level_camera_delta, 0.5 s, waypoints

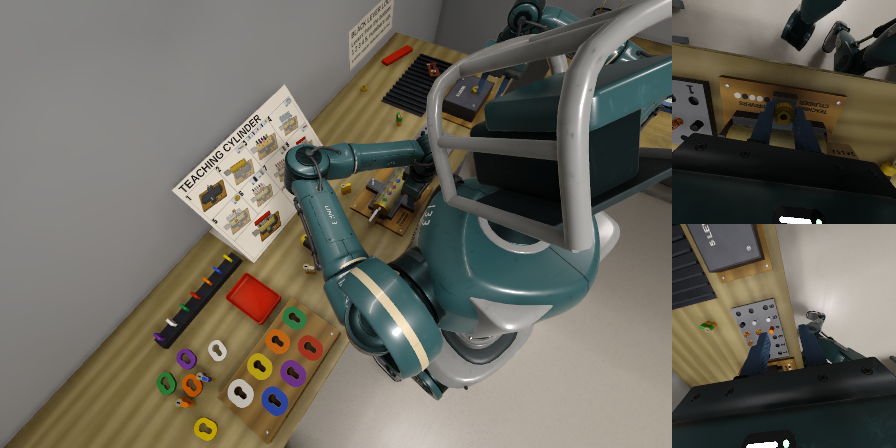R 385 603 717, -1 100 0, 82 1 -57, 40. L 177 764 478, 0 100 0, -62 0 -78, 26. Base. Camera 823, -6 88 47, 100 7 0

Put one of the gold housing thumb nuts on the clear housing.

R500500500 L500500501501626500474 B500500500
